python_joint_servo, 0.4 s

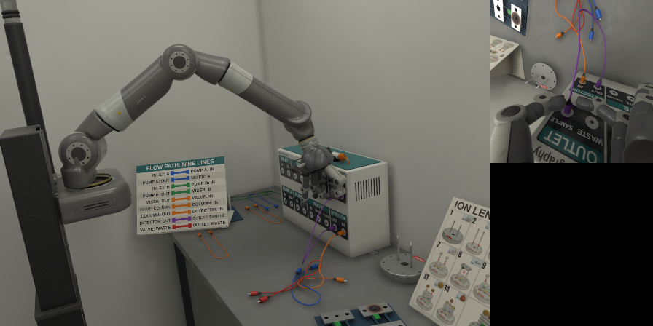R joints 18 49 2 78 -36 44 -109, 745 -269 205, 21 -31 -93, -12 93 -33, 15, tips 0 -21 157, 30 120 161, 0 17 160, -30 125 157. Torso joints 961. Base. Camera 1 -1414 689, 36 90 -25, 91 -40 -11
arm.servo_j([0.306, 0.857, 0.034, 1.368, -0.636, 0.774, -1.907])
arm.gripper.move(0.015)
arm.move_thumb(0.000, -0.021, 0.157)
arm.move_index(0.030, 0.120, 0.161)
arm.move_middle(0.000, 0.017, 0.160)
arm.move_ring(-0.030, 0.125, 0.157)
torso.move(0.961)
base.move(0.000, 0.000, 0.000)

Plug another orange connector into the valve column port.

arm.servo_j([0.295, 0.761, 0.050, 1.504, -0.635, 0.722, -1.895])
arm.gripper.move(0.013)
arm.move_thumb(0.000, -0.019, 0.157)
arm.move_index(0.030, 0.122, 0.159)
